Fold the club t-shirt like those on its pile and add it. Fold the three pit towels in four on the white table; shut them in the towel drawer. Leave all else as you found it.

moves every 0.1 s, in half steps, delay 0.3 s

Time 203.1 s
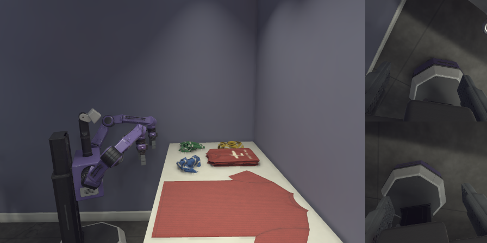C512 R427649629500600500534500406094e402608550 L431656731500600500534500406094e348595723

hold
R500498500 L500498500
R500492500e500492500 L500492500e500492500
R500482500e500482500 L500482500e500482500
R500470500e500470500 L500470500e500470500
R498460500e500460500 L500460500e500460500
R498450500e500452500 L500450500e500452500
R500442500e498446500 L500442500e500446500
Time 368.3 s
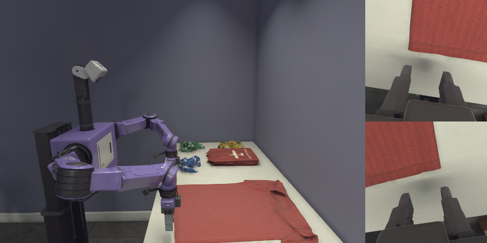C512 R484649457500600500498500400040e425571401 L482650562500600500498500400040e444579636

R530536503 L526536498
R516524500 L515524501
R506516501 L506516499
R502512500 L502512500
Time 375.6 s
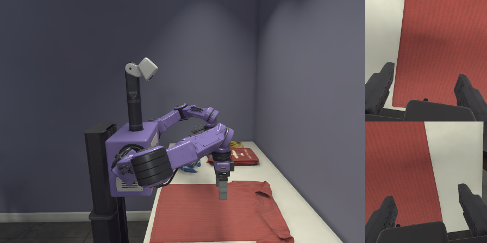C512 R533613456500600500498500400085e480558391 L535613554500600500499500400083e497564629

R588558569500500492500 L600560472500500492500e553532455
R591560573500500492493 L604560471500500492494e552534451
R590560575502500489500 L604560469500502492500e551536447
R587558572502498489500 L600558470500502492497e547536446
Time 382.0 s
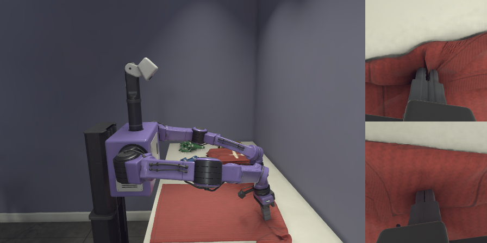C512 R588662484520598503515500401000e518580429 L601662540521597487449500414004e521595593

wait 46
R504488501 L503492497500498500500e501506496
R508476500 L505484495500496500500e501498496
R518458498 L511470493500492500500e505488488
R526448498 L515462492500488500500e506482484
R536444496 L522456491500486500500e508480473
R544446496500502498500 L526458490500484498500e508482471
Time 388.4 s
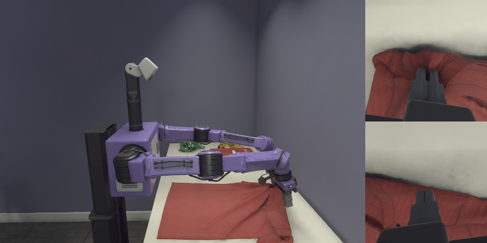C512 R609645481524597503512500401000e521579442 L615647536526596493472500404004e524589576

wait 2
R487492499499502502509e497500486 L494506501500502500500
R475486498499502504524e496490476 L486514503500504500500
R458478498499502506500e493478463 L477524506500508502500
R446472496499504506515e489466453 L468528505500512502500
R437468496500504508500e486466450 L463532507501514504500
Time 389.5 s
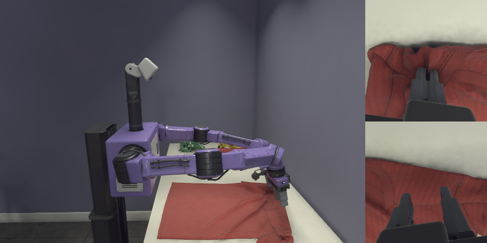C512 R600640480520598502510500400052e519575435 L609652537525596491465500406004e524591583

R458478498500504508505 L476522504500510502514
R462478497 L484510502e495512515
R460476495499502506505 L491502504500502500531
R455472494499502506500 L495496503
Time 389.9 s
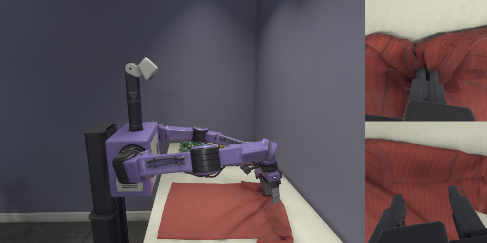C512 R590634480516599501507500400065e516569428 L604658539522597490458500409004e523593590

R453470495500504508505e484482475 L495492503500500502530
R452464495500504510500e485482479 L493480504501496504500
R449458494499504515505 L487462505504492507508
R437446494500506516500 L477434506504488509500
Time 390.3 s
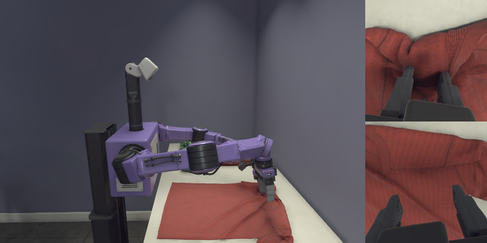C512 R583630479512599501506500400075e514565424 L602658539522597489456500410042e522594592

R424440493500506518500 L463410509505484511509
R421442494500506516500e471464474 L447400511504480516500e494446528
R427448495499504513500e474470475 L431402512504476518506e491446531
R437458494498504511500 L419410513505474519500e486446538
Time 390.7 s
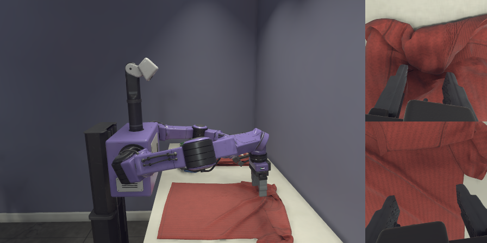C512 R574623478505600500503500400080e511561421 L600651540518598492461500408059e522591593

R446464496500502508503 L409418514505476519506e480446546
R450470496499502506500 L403422515504478518500e478446546
R450472498499502506500 L398424514504480518504e472446548
R452472497 L397424514504482516500e470446546
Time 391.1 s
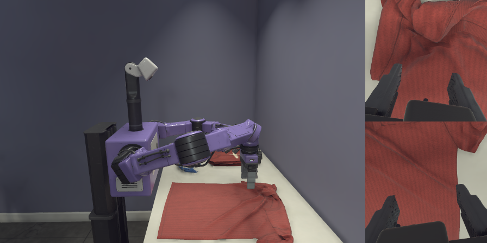C512 R563615477499600500501500400080e506556416 L590637541512599496471499404065e521582599

R454474497499502506500 L395426515504482516505e466444545
R456474496 L395426515503484514500e463446544
R458476496501502506503 L394428513503484514504e462448540
R456476496 L394428513503486514500e460450538
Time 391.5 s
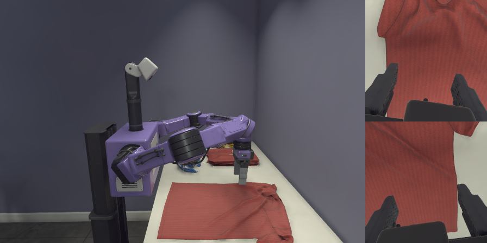C512 R554610476495600500499500400083e502552413 L572623544502600499484499401080e516573607

R458476496499502504500 L396430512501486512500e459450534
R465480498 L414442510500488510500e463458527
R475486500 L436456509502492508500e472468519
R485492499500500502500 L462476505501496506500
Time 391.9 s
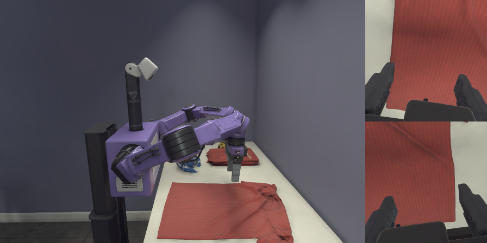C512 R547606475493600501498500400086e499550410 L555611546496600500493500400084e510564614

hold
hold
hold
hold
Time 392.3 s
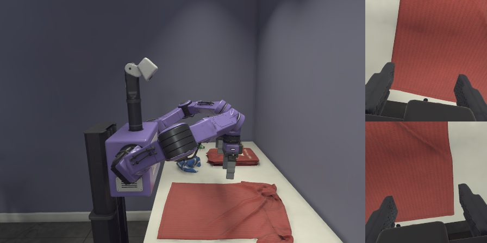C512 R543603475492600500498500400086e496548409 L544604548492600500498500400084e505558618

B499500500
B493500500
B481500500
B467500498
B455500496
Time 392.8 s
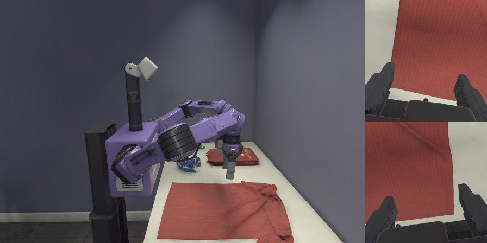C512 R543603475491600500498500400086e496548409 L544604548492600500498500400084e504558618

B446501496
L494496499 B441501496
B438501498
B439500500
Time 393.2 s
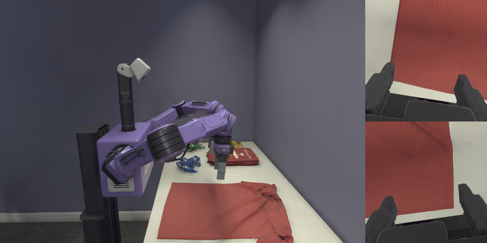C512 R531604476491600500499500400086e484548409 L532604548491600500499500400084e491558619

B443500500
B451500500
B461500499
B473500500
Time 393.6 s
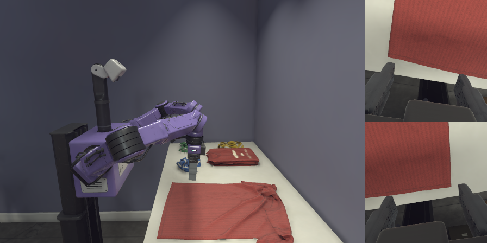C512 R503603476491600500498500400086e457548409 L505604548492600500498500400084e466558619

B487500500
hold
hold
hold
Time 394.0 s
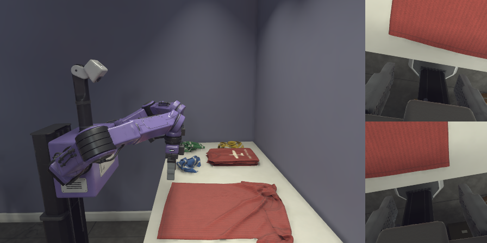C512 R485603476492600500498500400086e439548410 L486603548492600500498500400084e448558619

hold
hold
hold
hold
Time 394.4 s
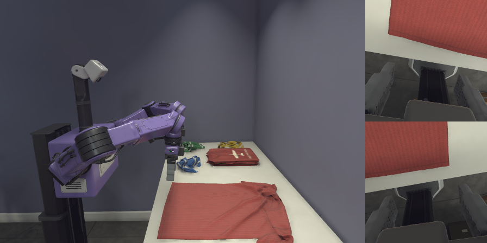C512 R486603476491600500497500400086e438548410 L487604548491600500497500400084e448558619

hold
hold
hold
R490516494500500498494 L492516510500500498496
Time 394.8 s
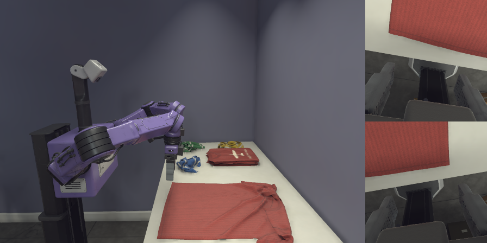C512 R485603476491600500498500400086e438548410 L486603549492600500498500400084e447558619

R483536488500500498485 L487536522500500498487
R470562478499500496500 L478562538499500496500
R461580472501500496491e481542453 L471578550501500496491e468550555
R455590467501500494500e475550448 L464590556501500496500
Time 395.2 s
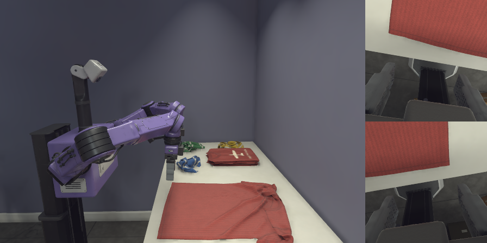C512 R485604476492600500498500400080e438548409 L486604549492600500498500400080e447558620

R453594466501500494491e473554449 L462594558501500494491
R452596464501500494500e470552452 L464594558
R452596464501500494491e469552456 L464594558499500494491
R453596466e467552458 L462594558499500494500
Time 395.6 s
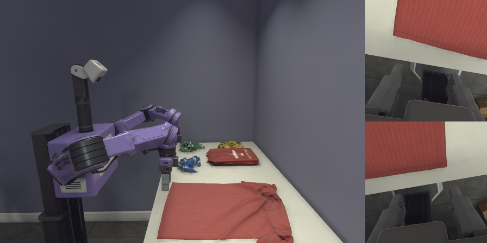C512 R479616472494600500498500400062e435554403 L482616556494600500498500400062e442566628

R453592468499498494496e468552462 L464592556501500494496
R461576472 L470576546
R471556480499500496500 L477556534
R485532487 L486532520500500498500
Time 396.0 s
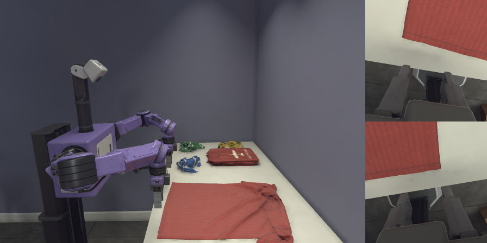C512 R473630467497600500498500400044e430563395 L477630565497600500498500400044e433575637

hold
R498504499
hold
hold
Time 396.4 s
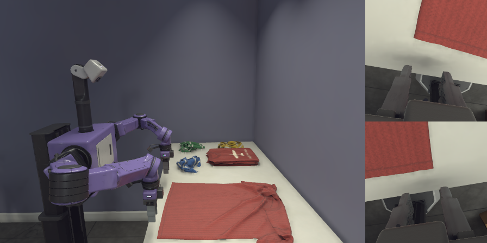C512 R466643462500600500498500400040e426569391 L472643572500600500498500400040e426580642

R500500500 L500500500
R504506499 L504506501
R508518500 L513518501500502500500
R516536500502502500500 L523536503500504500500
R525552500502504500500 L534552504498508500500
R529562501504506501500 L543562506498508500500
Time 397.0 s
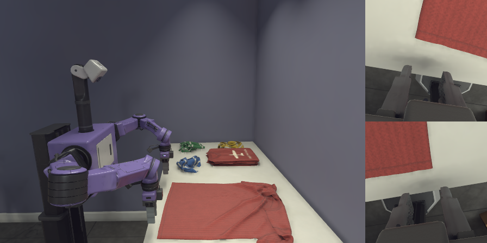C512 R466643462500600500498500400040e426569390 L472643573500600500498500400040e425580642

R531566501504506501500 L545566506498510500500
R529560501504506499500 L540560505498510499500
R523548501e519522510 L532548505498508499500
R515534501 L521534503
